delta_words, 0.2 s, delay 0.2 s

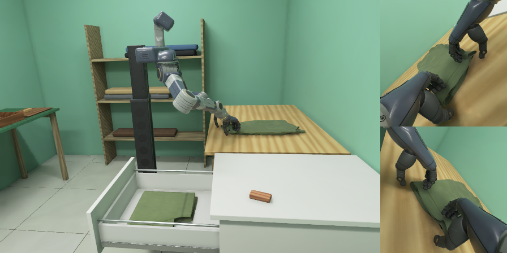R 235 526 1526, 12 99 10, 76 -16 63, 53, tips 14 13 125, 21 80 125, 4 80 125, -12 81 122, -28 82 109. L 202 527 1667, 15 99 -5, -95 16 28, 52, tips 15 -14 124, 21 -80 125, 4 -81 125, -13 -81 122, -28 -83 109. Base. Camera 747, -1 30 95, 100 4 0

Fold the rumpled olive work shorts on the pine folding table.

R down 2 away 1 tipaway 0 close 6t501506500i500496500m500496500r500496500l500495500 L down 2 tipaway 0 close 5t500496500i500504500m500504500r500504500l500504500 B500500500
